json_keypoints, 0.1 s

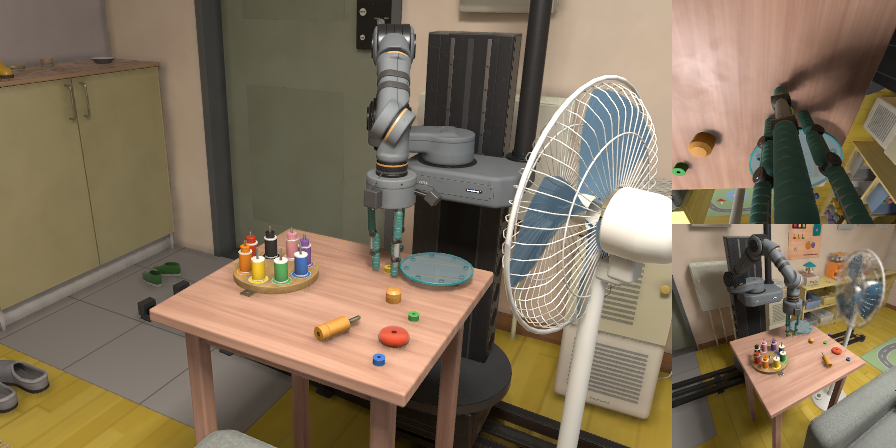R 482 29 19, 0 0 -100, -66 -75 0, 38. Base. Camera 1534 492 550, -81 -46 -36, -49 87 0
{"arm": {"points": [482.8, 28.9, 138.6, 501.4, 51.1, 18.6, 463.2, 7.5, 18.6]}, "base": [0.0, 0.0, 0.000]}

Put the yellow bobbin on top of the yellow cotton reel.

{"arm": {"points": [482.7, 29.0, 134.6, 501.6, 51.4, 14.7, 463.3, 7.8, 14.6]}}
